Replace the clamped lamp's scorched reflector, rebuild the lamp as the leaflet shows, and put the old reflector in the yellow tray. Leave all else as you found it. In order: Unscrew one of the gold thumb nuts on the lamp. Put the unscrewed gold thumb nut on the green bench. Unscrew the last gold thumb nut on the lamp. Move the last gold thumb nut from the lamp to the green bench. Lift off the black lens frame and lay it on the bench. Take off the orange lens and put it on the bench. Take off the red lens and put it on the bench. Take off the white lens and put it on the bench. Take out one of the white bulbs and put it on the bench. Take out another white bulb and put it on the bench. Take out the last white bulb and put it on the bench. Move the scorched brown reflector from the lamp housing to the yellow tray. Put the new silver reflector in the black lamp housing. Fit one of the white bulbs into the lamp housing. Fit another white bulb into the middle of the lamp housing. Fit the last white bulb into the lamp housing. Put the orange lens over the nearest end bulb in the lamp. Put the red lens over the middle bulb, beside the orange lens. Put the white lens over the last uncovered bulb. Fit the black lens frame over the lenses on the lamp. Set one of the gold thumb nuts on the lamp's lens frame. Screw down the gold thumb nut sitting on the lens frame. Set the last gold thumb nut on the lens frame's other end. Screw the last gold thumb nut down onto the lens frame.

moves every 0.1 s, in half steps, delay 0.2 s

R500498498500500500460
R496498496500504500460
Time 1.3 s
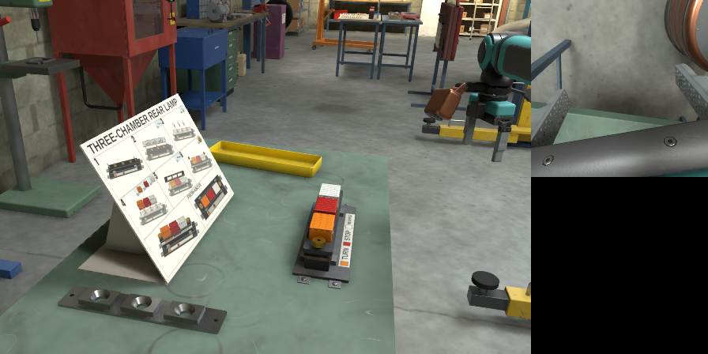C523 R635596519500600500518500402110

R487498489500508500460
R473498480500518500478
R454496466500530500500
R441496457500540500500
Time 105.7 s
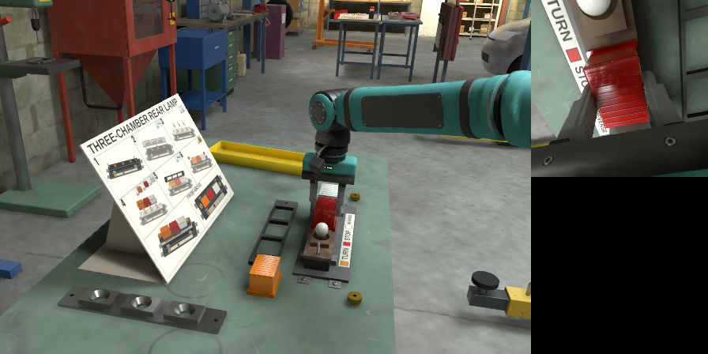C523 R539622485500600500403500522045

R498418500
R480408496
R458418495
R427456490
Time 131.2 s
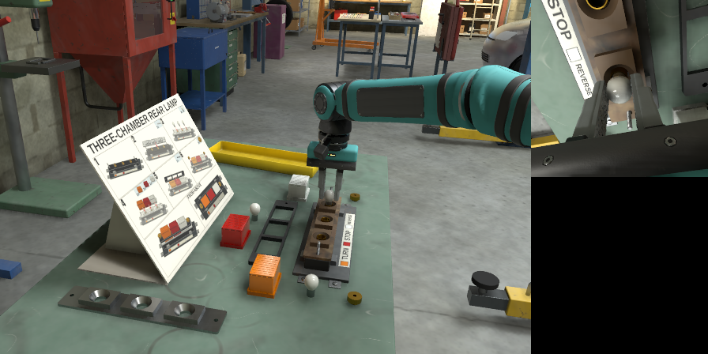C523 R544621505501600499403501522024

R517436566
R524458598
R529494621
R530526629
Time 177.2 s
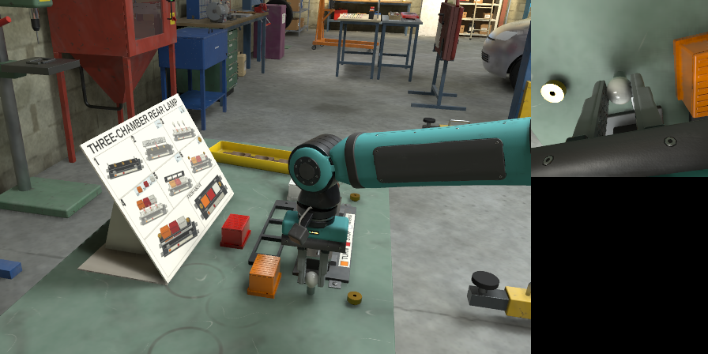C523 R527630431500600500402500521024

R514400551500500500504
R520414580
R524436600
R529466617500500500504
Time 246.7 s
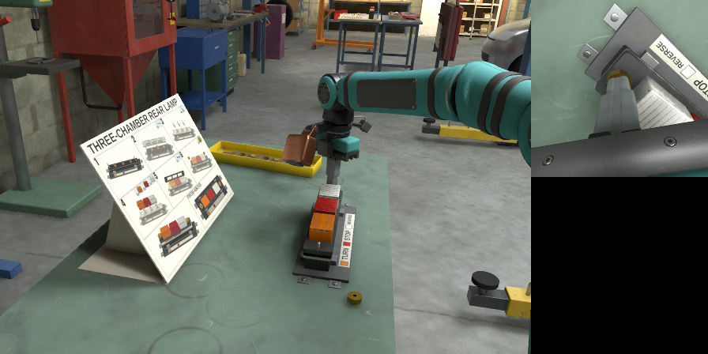C523 R547620518500600500557500418000

R502510498500654500500
R504510498500654500500
R504510498500654500500
R504510498500654500500
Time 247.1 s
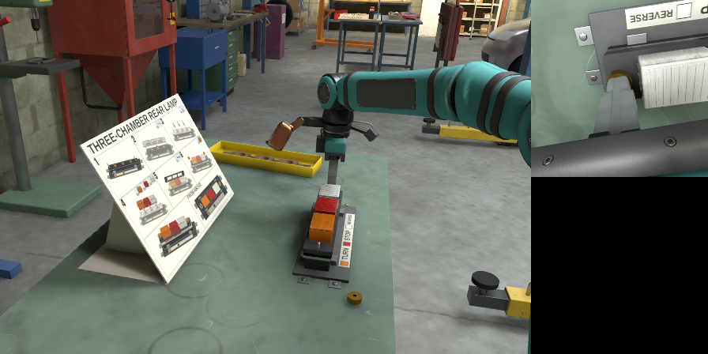C523 R547620518500600500477500403000

R504510498500654500500
R504510498500654498500
R502510498500654498500
R502510496500654498500
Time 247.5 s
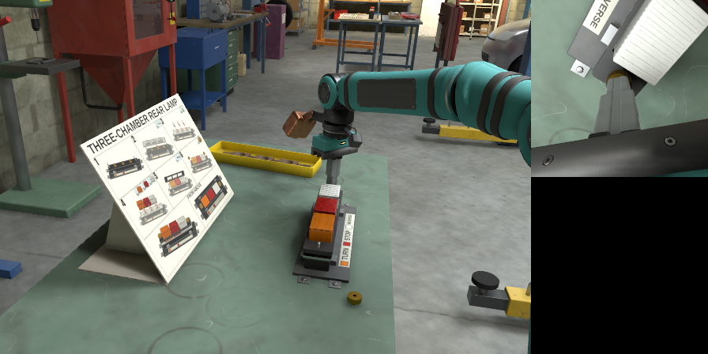C523 R547620518499600500412499452000

R502510496500654500500
R502510496500654500500
R502510496500654500500
R502510496498654500500
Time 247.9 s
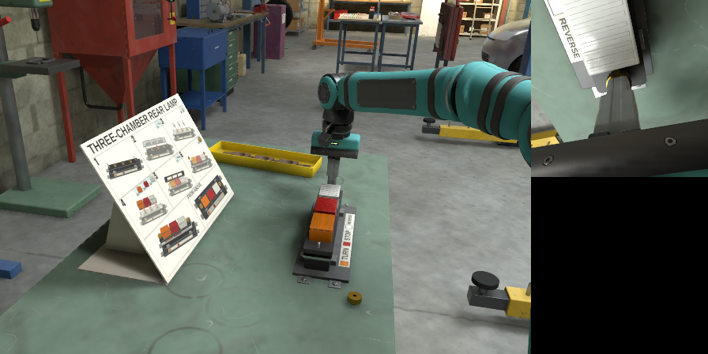C523 R547620519500600500406500533000

R502510496498654500500
R502510496498654500500
R502510496498654500500
R502510496498654500500
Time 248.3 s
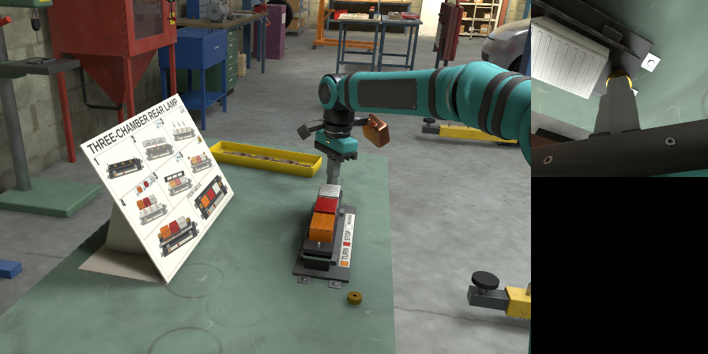C523 R547620519500600501462499592000

R502510498498654500500
R502510498498646500500
R502510498498606500500
R502510498500562500500
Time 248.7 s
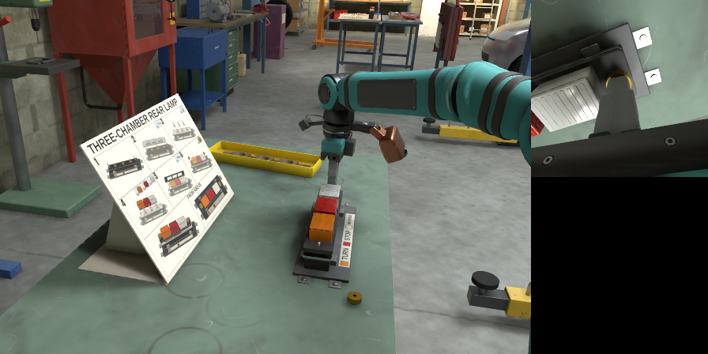C523 R547620518500600501543499590000

hold
hold
hold
hold
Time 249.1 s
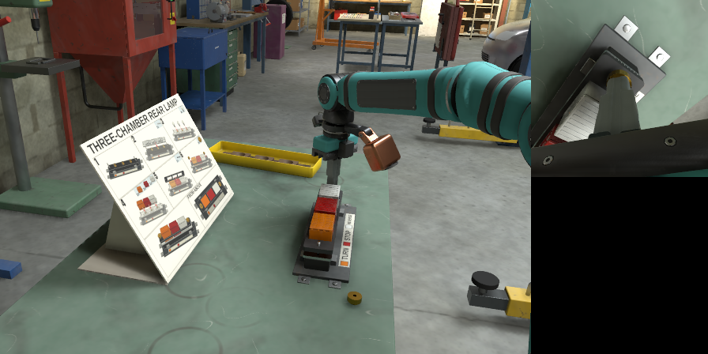C523 R547620518500600500578500562000

R500496498
R500484498500494500500
R500482498500454500500
R502482498500410500500
R504490496500374500500
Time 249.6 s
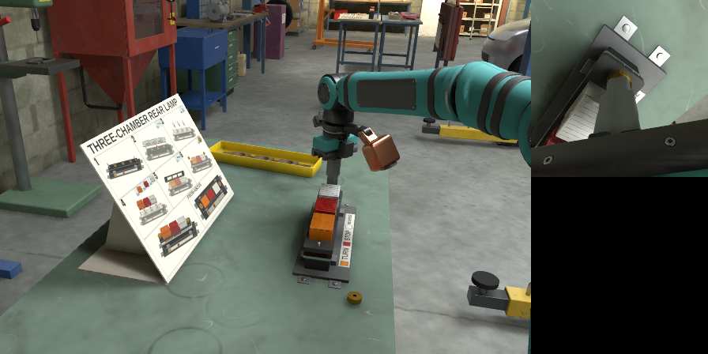C523 R547620518500600500579500562000

R504496498500356500500
R502498498500350500500
R502494498500356500500
R502484496500394500500
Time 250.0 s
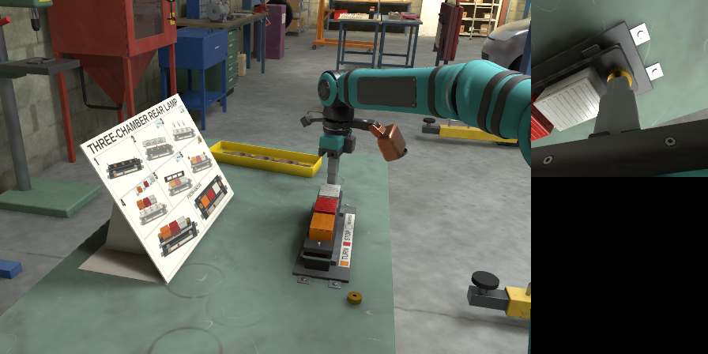C523 R547618518500600500533500594000

R503472488500438500500
R503462458502464500500
R502460426502470500540
R502464394502466500540
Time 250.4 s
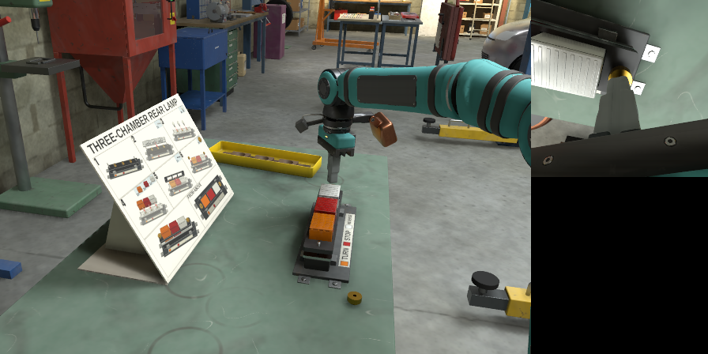C523 R547617518500600499472501596000

R502472374500462502534
R503480364500458502500
R503486360498456500500
R503490360500456500500
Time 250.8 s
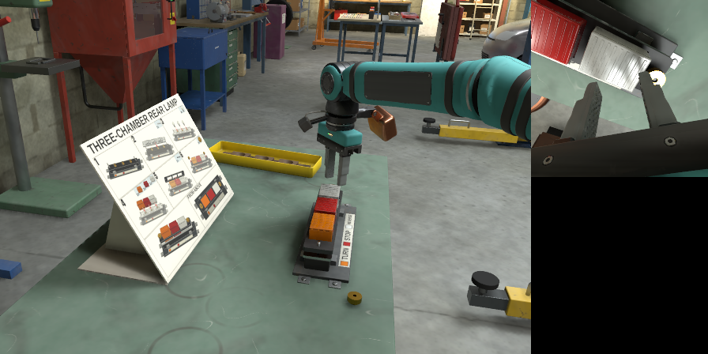C523 R547611504500600500452500588042

R503494360500456500500
R505498358500456500500
R505500358498456500500
R503506358498456500500
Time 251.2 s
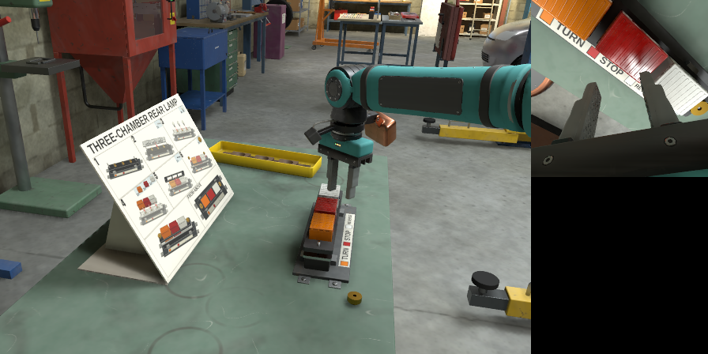C523 R547610482500600501433500574042

R503510360498456502500
R503518360500456502500
R503524362500456502500
R503536364500456500500
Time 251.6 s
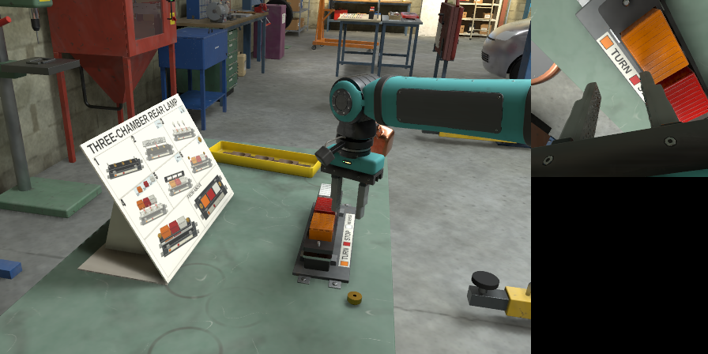C523 R547611460501600500417500555042

R504548372498460500500
R505564390498466500500
R503576414498474502500
R502572446498482502500
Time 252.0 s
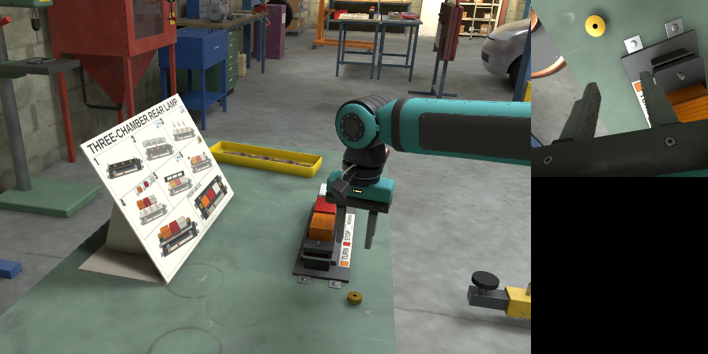C523 R547616438501600501406500534042

R502560470
R501536488
hold
hold
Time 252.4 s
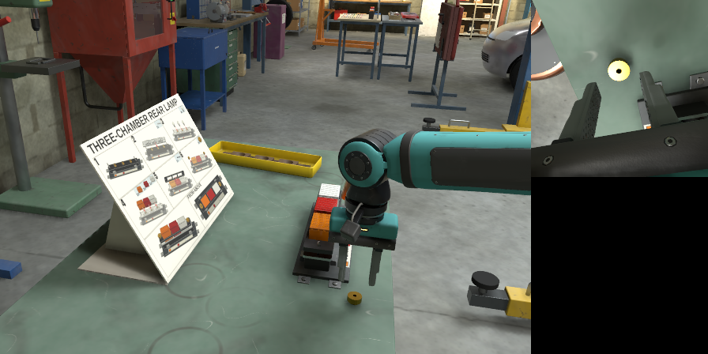C523 R547627427500600500402500522042

R502500500
hold
hold
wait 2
R502498502
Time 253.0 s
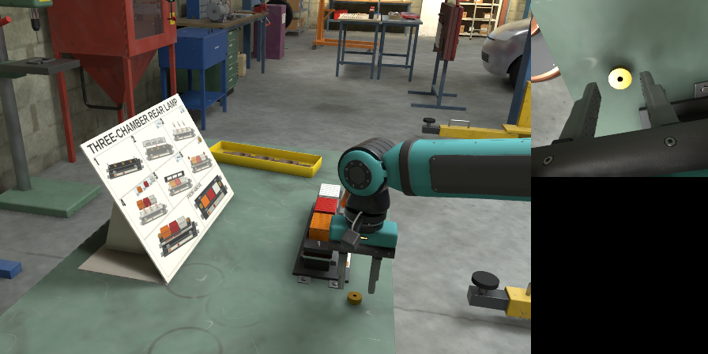C523 R547630427500600500402500522042

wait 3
R502512500
R500526500
R500538500
R502540500
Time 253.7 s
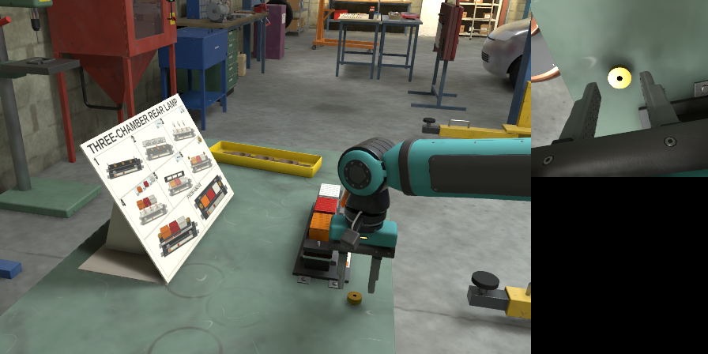C523 R547630427500600500402500522042

R502530500
hold
hold
hold
